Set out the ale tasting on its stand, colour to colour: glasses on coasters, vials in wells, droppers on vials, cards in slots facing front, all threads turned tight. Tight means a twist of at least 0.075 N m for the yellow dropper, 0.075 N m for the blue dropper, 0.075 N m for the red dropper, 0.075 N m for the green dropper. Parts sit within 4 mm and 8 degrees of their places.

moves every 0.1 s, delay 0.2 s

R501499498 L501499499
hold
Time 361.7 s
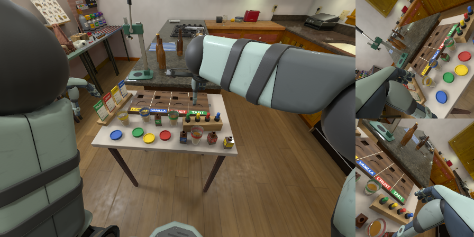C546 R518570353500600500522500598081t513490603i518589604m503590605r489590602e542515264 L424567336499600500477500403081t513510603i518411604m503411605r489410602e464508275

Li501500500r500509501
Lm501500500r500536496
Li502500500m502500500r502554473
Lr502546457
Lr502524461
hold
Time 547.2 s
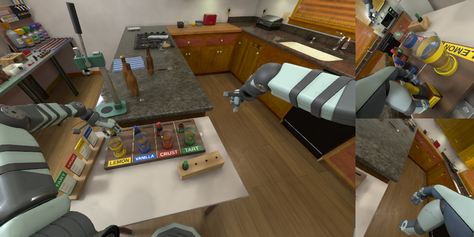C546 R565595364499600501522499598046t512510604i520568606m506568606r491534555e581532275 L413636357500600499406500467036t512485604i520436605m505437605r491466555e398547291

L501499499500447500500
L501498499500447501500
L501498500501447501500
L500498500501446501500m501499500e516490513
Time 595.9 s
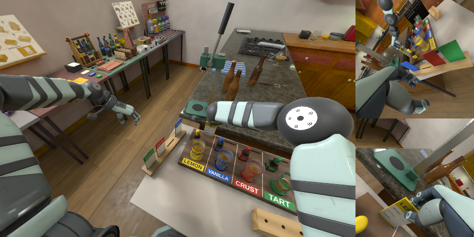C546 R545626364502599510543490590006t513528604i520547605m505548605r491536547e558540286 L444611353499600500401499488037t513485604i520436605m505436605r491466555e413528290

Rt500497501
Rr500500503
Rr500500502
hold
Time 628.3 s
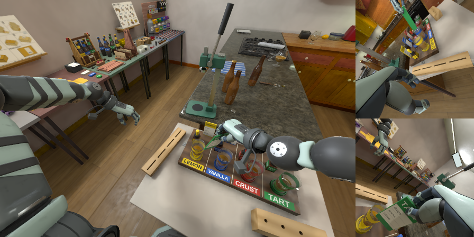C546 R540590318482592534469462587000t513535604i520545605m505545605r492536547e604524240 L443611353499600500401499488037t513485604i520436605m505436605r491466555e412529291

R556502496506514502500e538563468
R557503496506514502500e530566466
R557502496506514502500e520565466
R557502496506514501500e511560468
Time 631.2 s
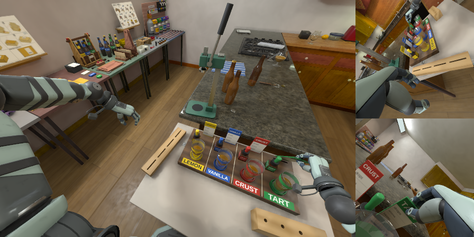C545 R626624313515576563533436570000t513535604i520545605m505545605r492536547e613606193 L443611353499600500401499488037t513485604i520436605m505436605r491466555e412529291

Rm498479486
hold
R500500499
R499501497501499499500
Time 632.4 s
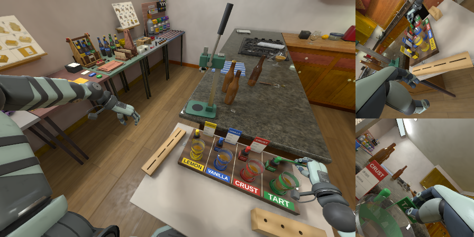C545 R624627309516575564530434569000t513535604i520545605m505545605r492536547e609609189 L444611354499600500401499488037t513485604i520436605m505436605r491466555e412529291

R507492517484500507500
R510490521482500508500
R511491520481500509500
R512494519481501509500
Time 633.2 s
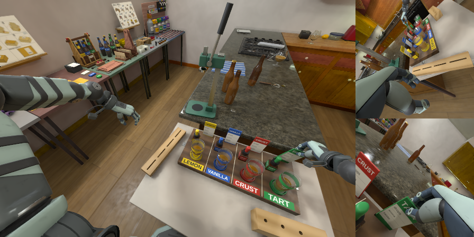C546 R631623322500596526538476589000t513535604i520545605m505544605r492536547e626569216 L443611353499600500401499488037t513485604i520436605m505436605r491466555e412529291

hold
hold
hold
hold
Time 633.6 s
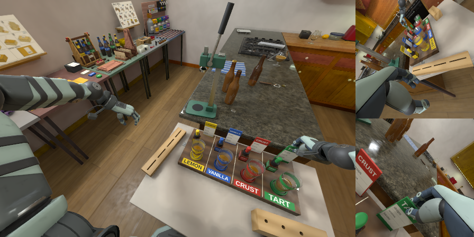C546 R629624325503599515538485591000t513535604i520545605m505544605r492536547e623554229 L444611353499600500401499488037t513485604i520436605m505436605r491466555e412529290

R498501501498500499500
R497504502495500499500t502528485i496484492m499484490
R497505501495499500500t500510496i499494498m500494497
R498504499496499501500t500499500i500501500m500501500
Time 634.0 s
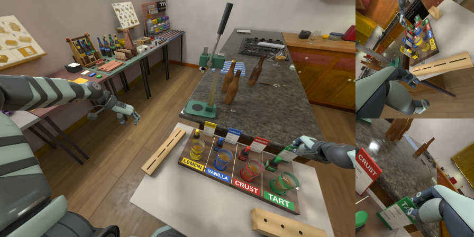C546 R629625326504599512537487592000t513534604i520545605m505544605r492536547e622553232 L443611353499600500401499488037t513485604i520436605m505436605r491466555e412529291

hold
Ri500501500
Rt500500499i500501500m500501500
Rt500498500i500503500m500503500
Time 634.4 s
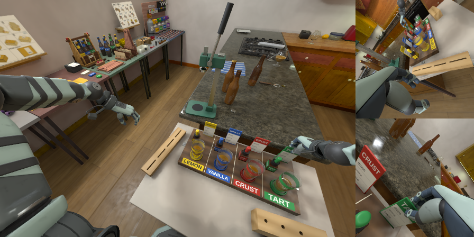C546 R628626326503600509537491593002t513532605i520547606m505546606r492536547e622552234 L443611353499600500401499488037t513485604i520436605m505436605r491466555e412529291

Rt500494499i500507499m500507499r500499502
Rt500490500i500510500m500510500r500498505
Rt500490500i500510500m500510500r500498507
Ri500506500
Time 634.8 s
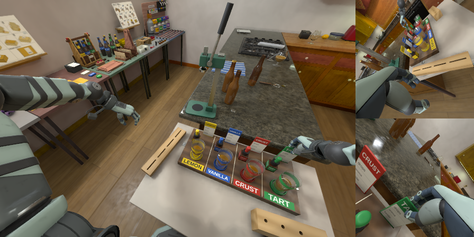C546 R628626326503600509537491593009t513529604i520551605m505550605r492535548e622552234 L443611353499600500401499488037t513485604i520436605m505436605r491466555e412529291

Rr500500504
hold
hold
Rr500500501
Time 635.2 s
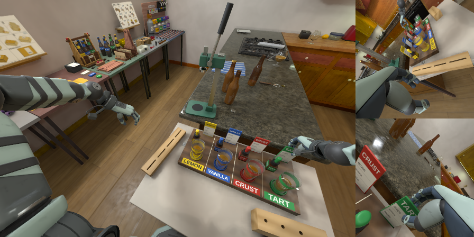C546 R628626326503600509537491593026t513521604i520559605m505559606r492534554e622552234 L443611353499600500401499488037t513485604i520436605m505436605r491466555e412529291

hold
hold
R500490499
R499480499t500498500i500502500m500502499
R498466497t500494500i500506500m500505499
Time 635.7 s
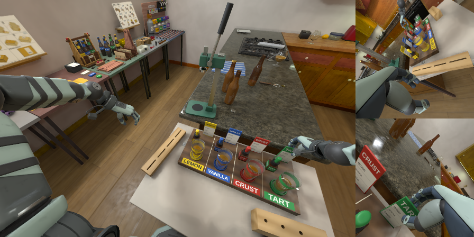C546 R628626326503600509537491593026t513520604i520559605m505559606r492534555e622551234 L443611353499600500401499488037t513485604i520436605m505436605r491466555e412529291

R496458491499500500500t500491500i500509500m500509500
R490460478498500501500t500489500i500511500m500511500
R484469465496500501500t500488500i500511500m500512500e503500473
R481475458495500502500t500490500i500509500m500509500e507514472
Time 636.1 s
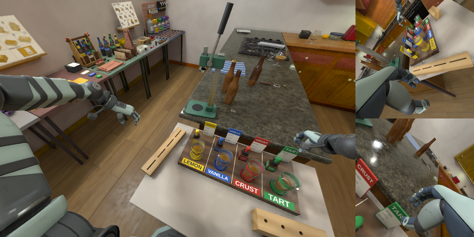C546 R627612323503600508537491593038t513514604i520565605m505565605r492534555e621547228 L443611353499600500401499488037t513485604i520436605m505436605r491466555e412529291

R482478459495500502500t500494500e508522478
R486484467e505519486
R490489476497500501500e502509492
R494494487e500501497
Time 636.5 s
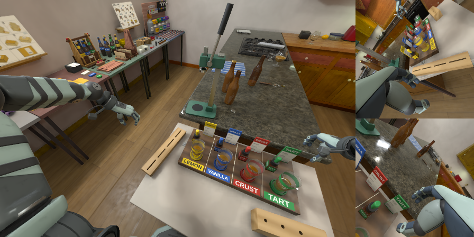C545 R620602308500600503537497593059t513504604i520575605m505575605r492534555e624555218 L443611353499600500401499488037t513485604i520436605m505436605r491466555e412529291

Re500499500
hold
hold
hold
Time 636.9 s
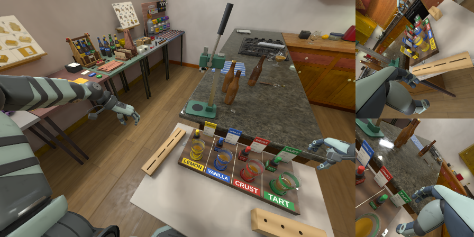C545 R618600303499600501537499593060t513503604i520576605m505576605r492534555e624556216 L443611353499600500401499488037t513485604i520436605m505436605r491466555e412529291

hold
hold
hold
hold
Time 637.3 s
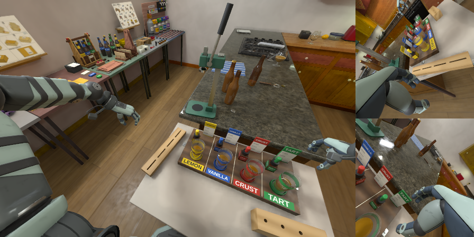C546 R618600303499600501537499593060t513503604i520576605m505576605r492534555e624556216 L443611353499600500401499488037t513485604i520436605m505436605r491466555e412529291

hold
hold
hold
hold
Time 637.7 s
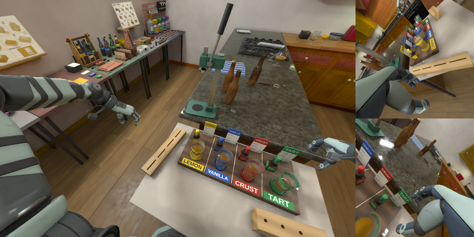C546 R618600303499600501537500593060t513503604i520576605m505576605r492534555e624556216 L443611353499600500401499488037t513485604i520436605m505436605r491466555e412529291

done
